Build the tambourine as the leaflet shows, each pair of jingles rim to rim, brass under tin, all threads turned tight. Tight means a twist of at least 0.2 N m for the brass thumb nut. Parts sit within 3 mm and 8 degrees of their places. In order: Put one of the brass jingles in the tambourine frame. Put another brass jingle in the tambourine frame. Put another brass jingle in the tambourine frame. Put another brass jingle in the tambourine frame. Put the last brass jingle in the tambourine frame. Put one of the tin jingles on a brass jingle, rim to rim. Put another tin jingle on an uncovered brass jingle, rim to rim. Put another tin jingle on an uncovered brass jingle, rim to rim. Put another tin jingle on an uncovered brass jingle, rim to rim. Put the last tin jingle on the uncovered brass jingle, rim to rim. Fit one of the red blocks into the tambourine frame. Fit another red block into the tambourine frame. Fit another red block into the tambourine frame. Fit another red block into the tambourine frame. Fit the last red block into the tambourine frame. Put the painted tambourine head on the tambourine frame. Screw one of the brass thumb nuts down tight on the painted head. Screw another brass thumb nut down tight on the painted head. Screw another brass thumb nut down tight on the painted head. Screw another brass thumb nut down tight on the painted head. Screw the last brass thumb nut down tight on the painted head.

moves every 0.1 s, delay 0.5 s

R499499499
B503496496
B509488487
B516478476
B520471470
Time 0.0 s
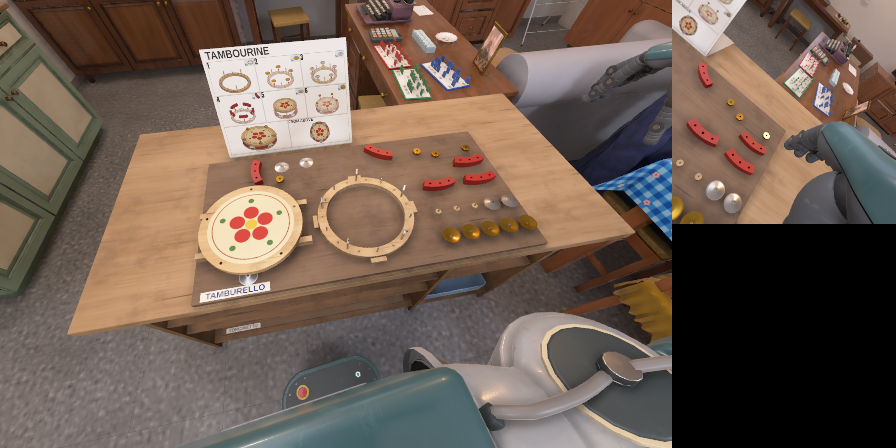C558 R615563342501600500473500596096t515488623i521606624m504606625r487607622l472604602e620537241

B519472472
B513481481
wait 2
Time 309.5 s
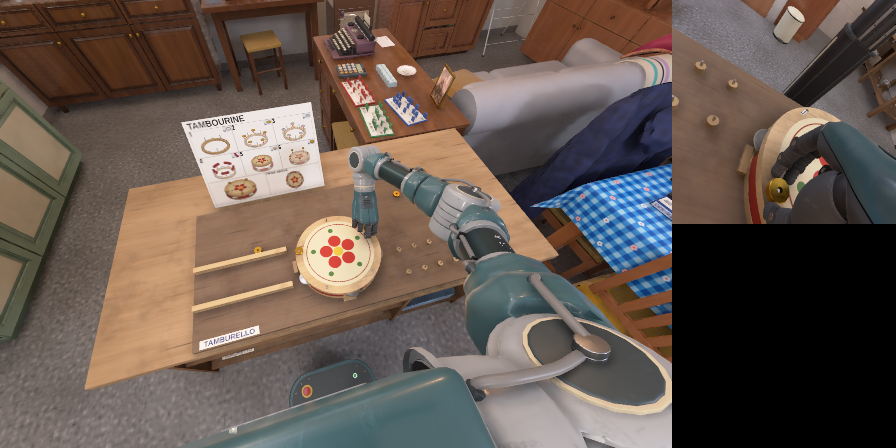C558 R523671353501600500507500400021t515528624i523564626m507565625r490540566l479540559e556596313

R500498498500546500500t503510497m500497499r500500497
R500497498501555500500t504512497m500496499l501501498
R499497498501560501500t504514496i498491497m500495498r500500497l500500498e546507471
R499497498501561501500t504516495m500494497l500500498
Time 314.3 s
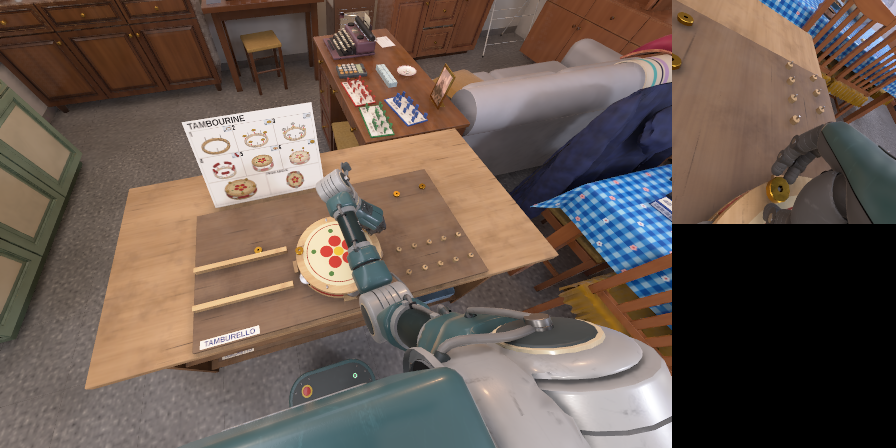C558 R523671353501600500600499506027t515526624i524568626m506568625r490542556l478542551e529631274

R501498501501440501500m500501501r500500502
R501497502501440501500r500500502
R502497502501440501500r500500502l500500501
R501497502500441501500l500500501
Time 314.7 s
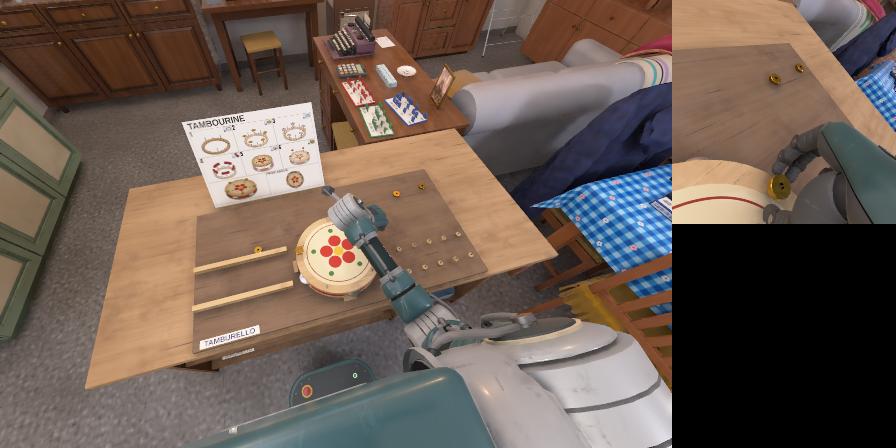C558 R523671353501600499563500577029t515525624i524569626m506569625r490541562l479539557e553633264

R500497502500445501500r500500501
R500496502500450502500
R500496502500453502500
R500496502500455502500e510465536
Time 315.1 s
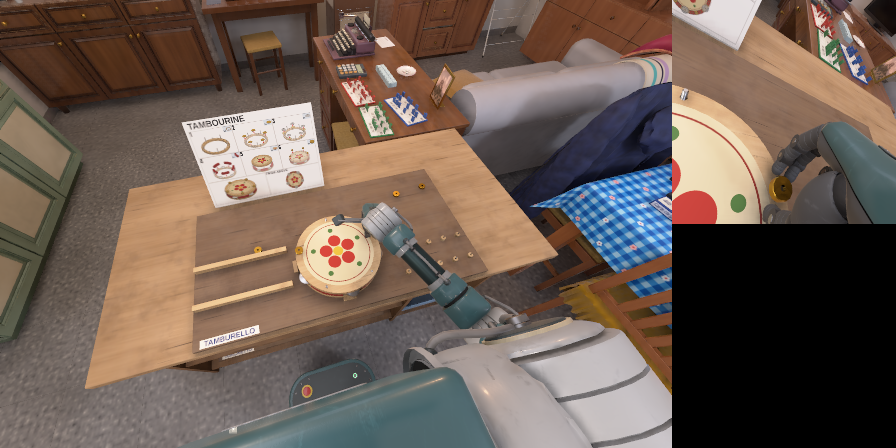C558 R522671353502600500485501599029t515525624i524569626m506570626r490541565l479539559e579622265

R500497502500455502500e499476533
R501496503500453502500
R499496502500448502500
R499496502500444502500
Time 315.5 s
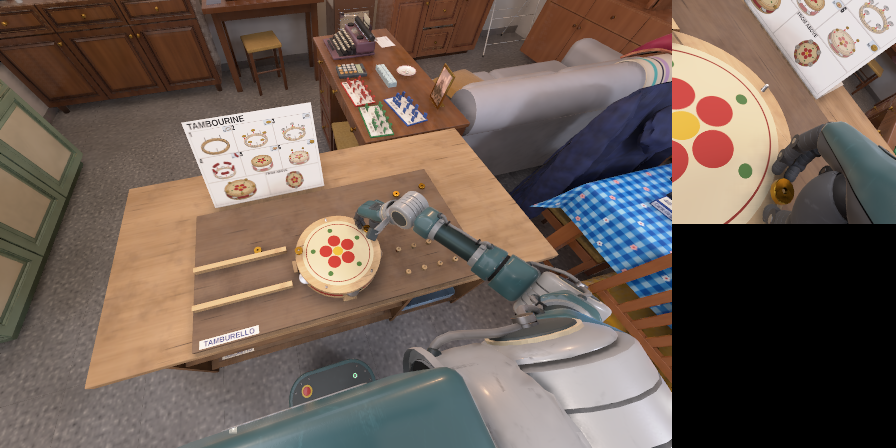C558 R522671352502600499429502570029t515525624i524569626m506570626r490541566l479539559e591609274

R499498501500441501500
R499498501500440501500
R498497501500439500500
R498497501500440500500
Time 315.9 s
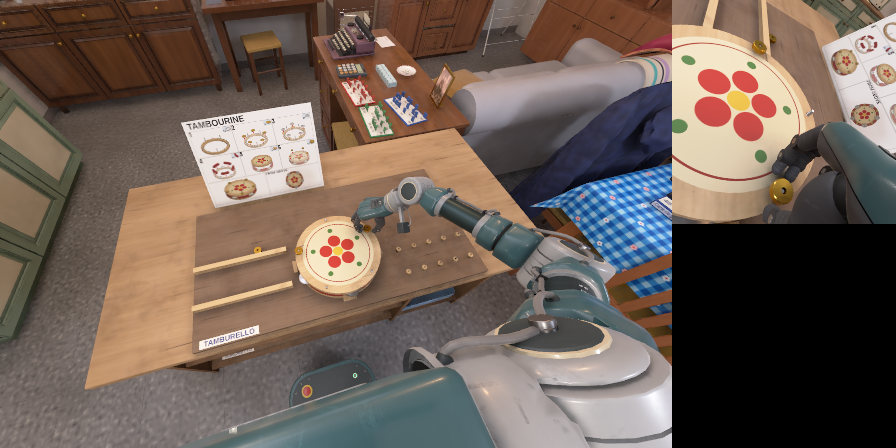C558 R523671353502600500400502504029t515525624i524569626m506570626r490541566l479539559e589600289

R498497501500440499500e453487531
R499498500500445499500
R500498501500456499500
R500499500500471499500
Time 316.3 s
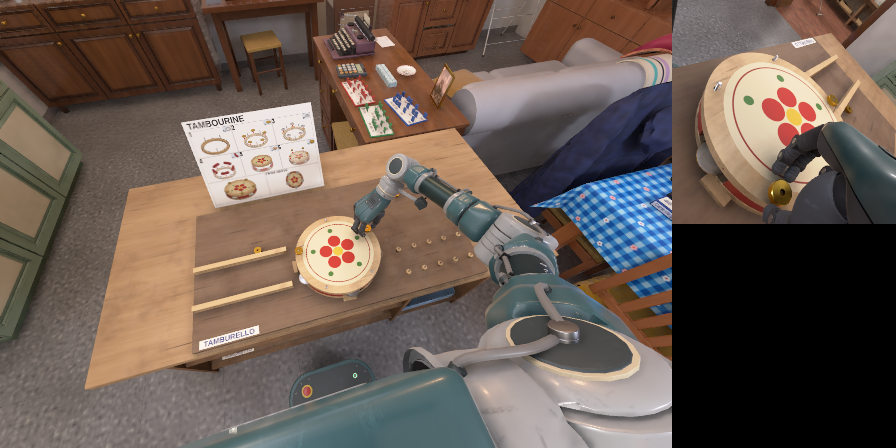C558 R523672352500600501429500430029t515525624i524569626m506570626r490541566l479539559e572600303

R499498500500486499500
hold
hold
hold
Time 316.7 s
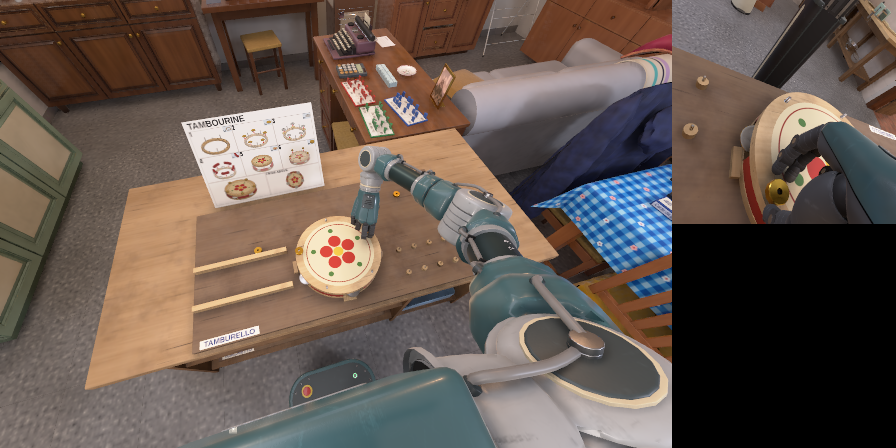C558 R523671352500600500489500401029t515525624i524569626m506570626r490541566l479539559e561597311

R499499499501500500500t500503501i499494500m500494500
R500499499
R500499499501501500500t500504500i500494499m500494499
R500499499500502500500t500502499i500498499m500498499
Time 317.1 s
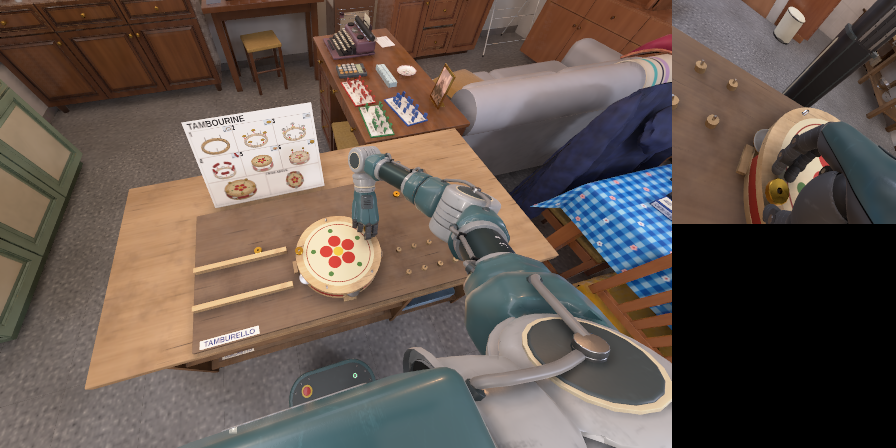C558 R523671353501600500508500400029t515525624i524569626m506570626r490541566l479539559e556596313

R500499499500505500500t501511497i499494498m500495498r500500499l500501499
R500499499500510500500t502520494i498490497m499492496r500500497l500500498
R500499499500521500500t503528489i498486495m499488494l501500497
R500498499500532500500t503523492i498487496m499490496r500500497l501501497
R500498498500545500500t503516495i499490497m500493497r500500497l501501497e527505487
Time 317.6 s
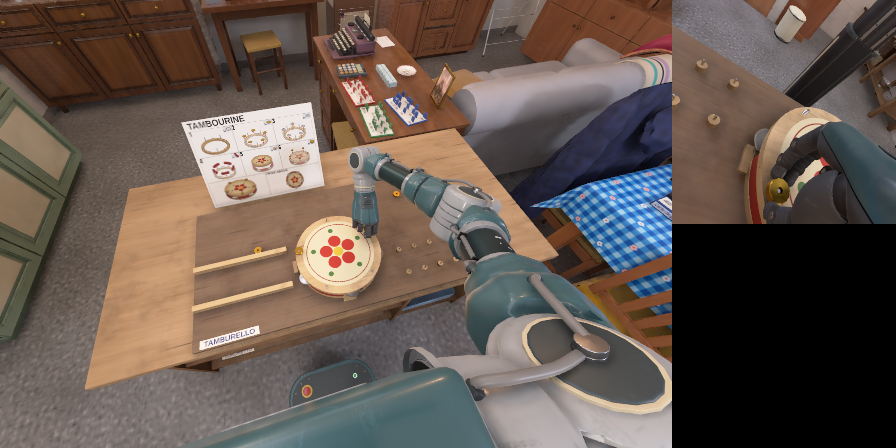C558 R523671353501600501507501400021t515528625i524563625m506563625r490541566l479539559e556596313

R499497498501555500500t504517495i498489497m500492497
R499497498501560500500t504518494r499500497l500500498
R499497498500561500500l500500498
R499497498500561501500t503517494m500493497r500501497l500500498
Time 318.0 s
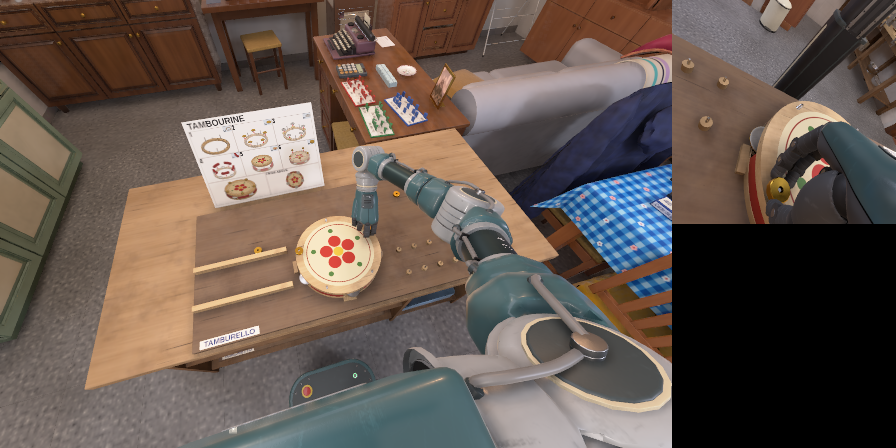C558 R523671353501600500493500400016t514531624i524563625m506562624r490541563l479539557e558597312

R499497499501561501500t503515495i499491497l500501498e544499462
R499497499501558501500t503514496m500494498r500501498
R499498499501555500500t503513496i499492497r499501499e528503465
R499498499501552500500m500495498l500501499e514519460
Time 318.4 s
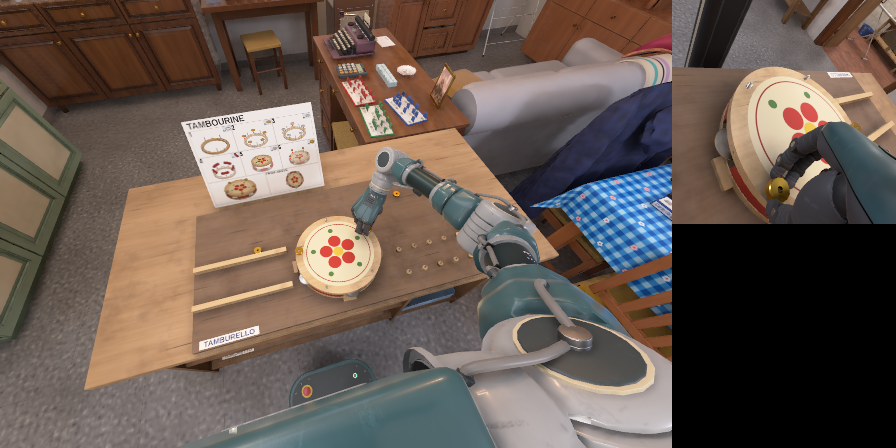C558 R523671353502600501430502428017t514531624i524563625m506562624r490541560l479540554e572599304

R499498499501550501500r500501499e499534454
R500498499501550500500e488537456
R499498499501551499500t504515495i498491497m499493497r500501499
R499498499501553499500e467540465
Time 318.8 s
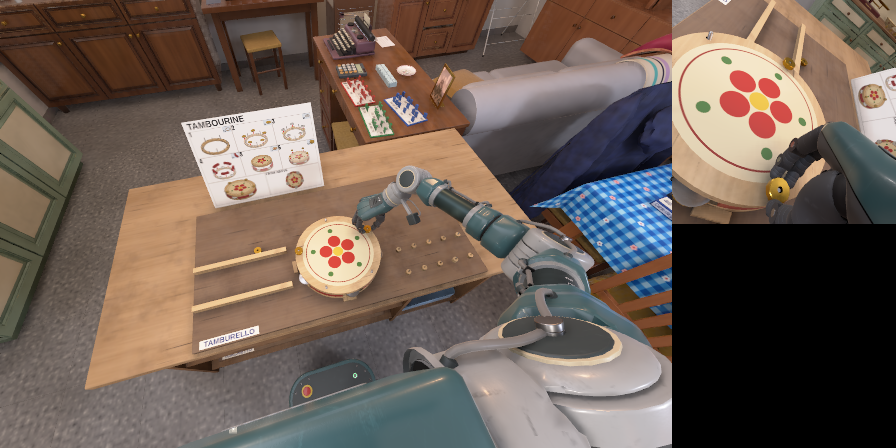C558 R523671353501600500401501511017t514530624i524563625m506562625r490542557l479541551e591601286

R498498499501556499500t504517495i498489497m500491497
R498498499501560499500t503518495m500492497
R497498499501562499500
R497498499501562499500t503517495m500494498e425527494
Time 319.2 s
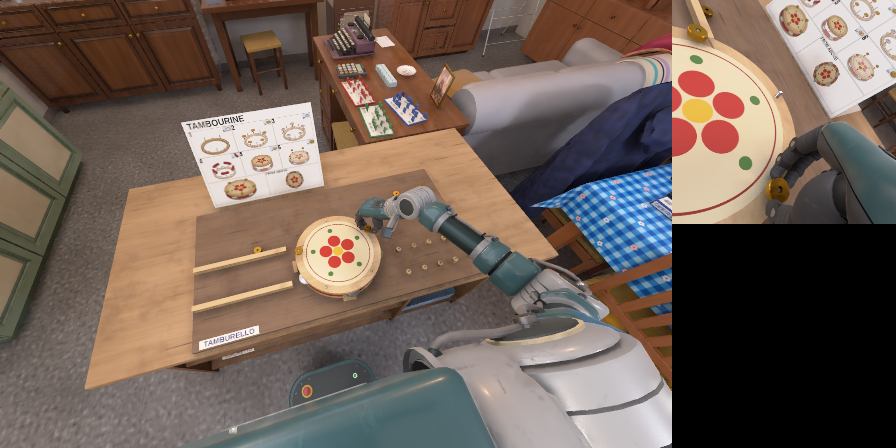C558 R523671353500600499425501566017t514530624i524563625m506562625r490542556l478542551e590611273

R497499499500561499500t503515496i498491497m500495498e437514512
R497499499500561499500t503513496i498492497e455502530
R498499499500561498500t503511497i498493498m500496498e456497536
R498499499500562498500t503510497
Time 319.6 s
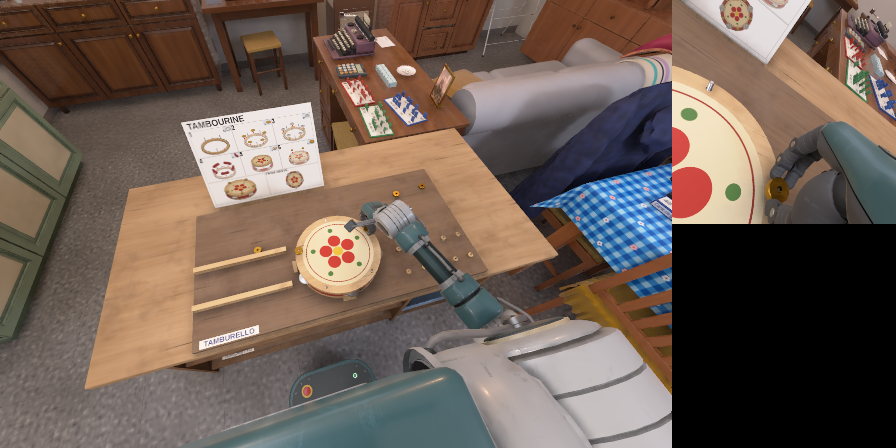C558 R523671353500600499491501600017t515530624i524562625m506561625r490543556l478542551e573627261

R498499498499562499500t503511497m500497499
R497500498499561500500t503513497
R498500499500558500500t503514496i499492497m500496498e444478533
R498499499500556499500e440471532
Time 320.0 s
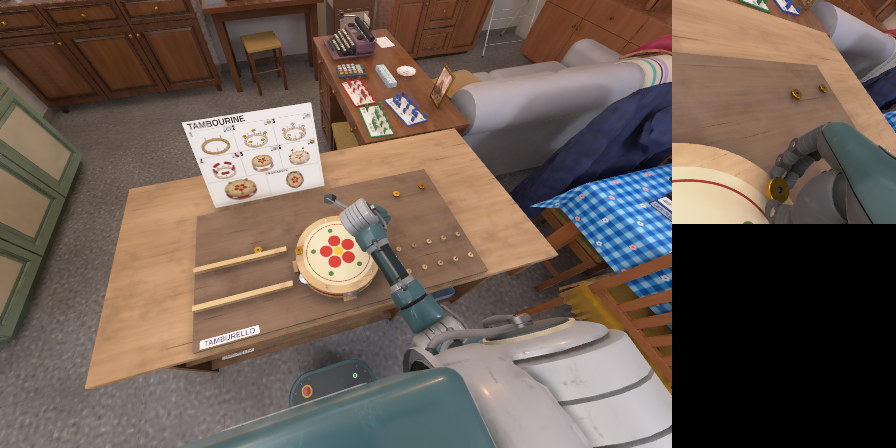C558 R523671353500600501575500566017t515530624i524562625m506561625r490543556l478542551e545633267

R498499499499548499500e446468530
R499499500499539500500t505515496m500495499e462469529
R499499500499525500500t505517495i498491497m499494498
R499499499500512500500t505518495i498490497m499493498
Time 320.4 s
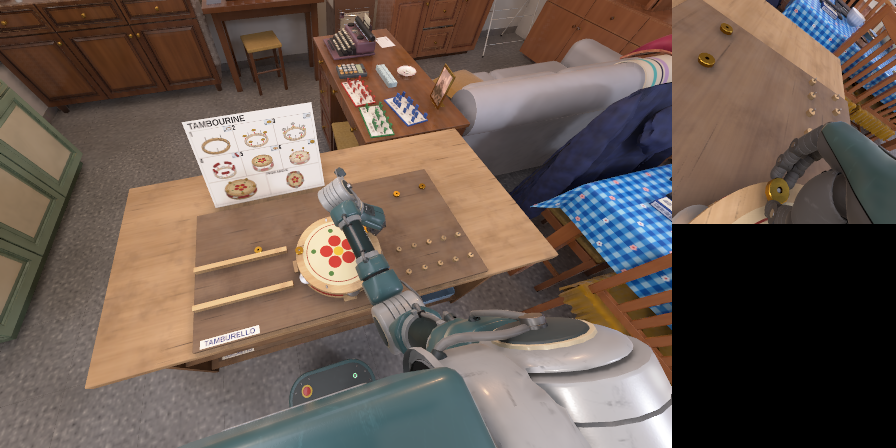C558 R523671353500600501599500488017t515530624i523562625m506561625r490543556l478542551e523628278

Rm500493497
Rt504517495
hold
Rt503511497i499493498m500496499
